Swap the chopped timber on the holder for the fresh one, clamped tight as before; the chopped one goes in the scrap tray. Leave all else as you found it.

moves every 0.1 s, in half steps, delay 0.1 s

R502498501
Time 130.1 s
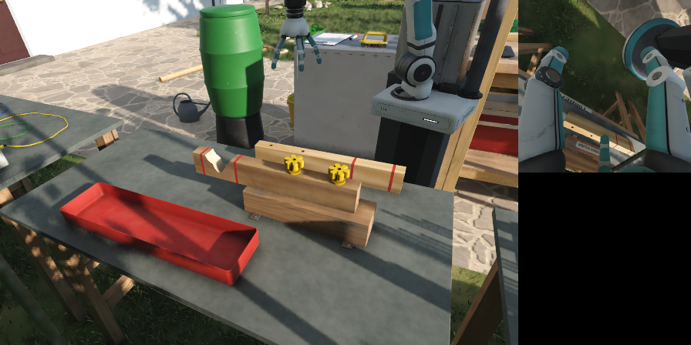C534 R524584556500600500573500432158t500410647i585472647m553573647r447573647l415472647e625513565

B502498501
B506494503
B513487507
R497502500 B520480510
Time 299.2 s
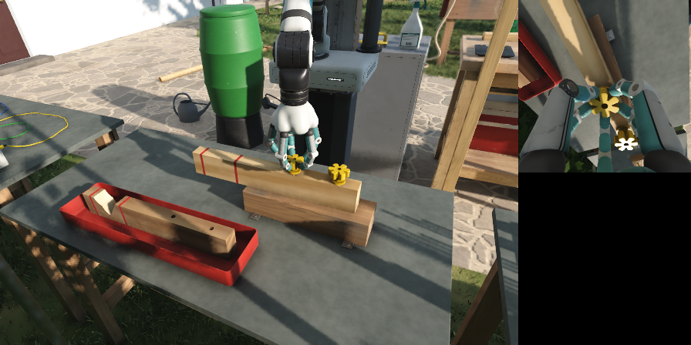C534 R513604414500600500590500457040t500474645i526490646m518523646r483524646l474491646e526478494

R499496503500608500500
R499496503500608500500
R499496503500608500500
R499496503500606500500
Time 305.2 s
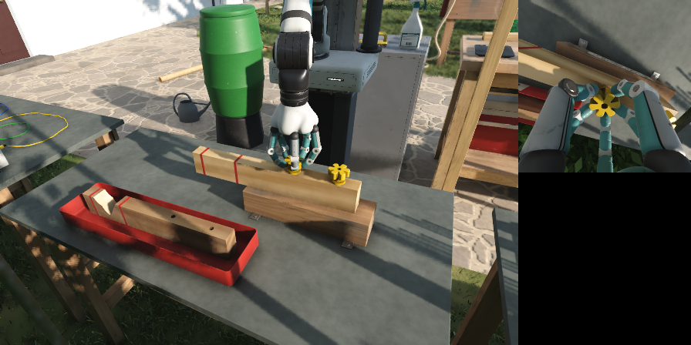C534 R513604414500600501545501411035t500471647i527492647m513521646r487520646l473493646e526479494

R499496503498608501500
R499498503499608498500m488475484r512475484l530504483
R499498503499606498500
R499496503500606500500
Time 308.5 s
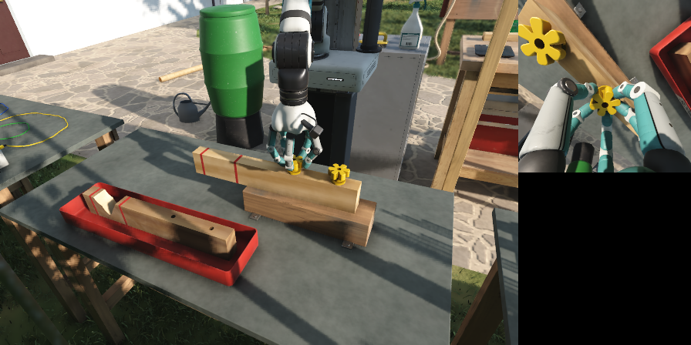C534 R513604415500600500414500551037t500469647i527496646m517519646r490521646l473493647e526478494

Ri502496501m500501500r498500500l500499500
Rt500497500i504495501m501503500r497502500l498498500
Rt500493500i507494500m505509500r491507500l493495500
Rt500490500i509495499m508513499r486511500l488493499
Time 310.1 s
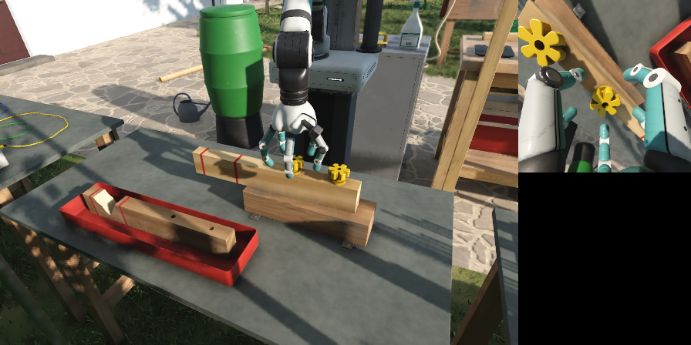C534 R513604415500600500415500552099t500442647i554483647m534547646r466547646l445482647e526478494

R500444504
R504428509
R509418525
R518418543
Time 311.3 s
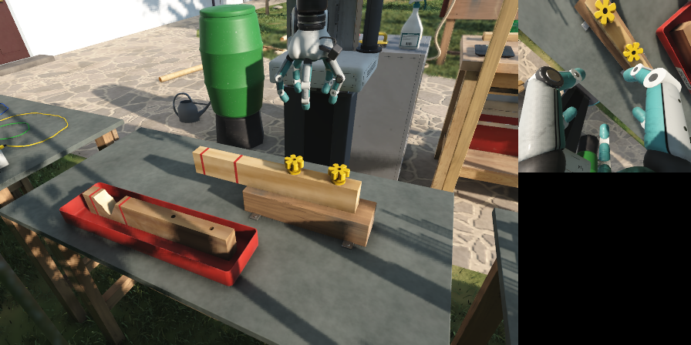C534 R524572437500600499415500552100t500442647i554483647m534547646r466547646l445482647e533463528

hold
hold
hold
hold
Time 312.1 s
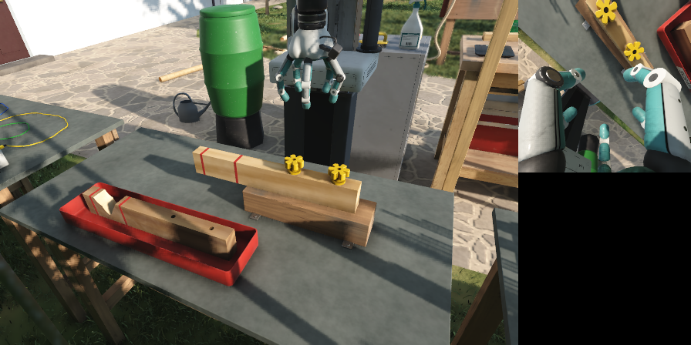C534 R524572437500600500415500552100t500442647i554483647m534547646r466547646l445482647e533463528

hold
hold
hold
hold
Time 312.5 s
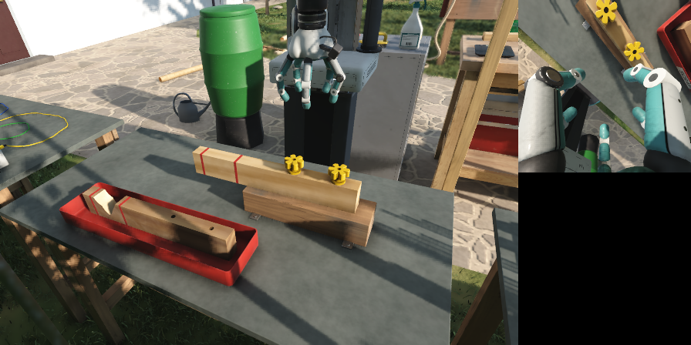C534 R524572437500600500415500552100t500442647i554483647m534547646r466547646l445482647e533463528

done
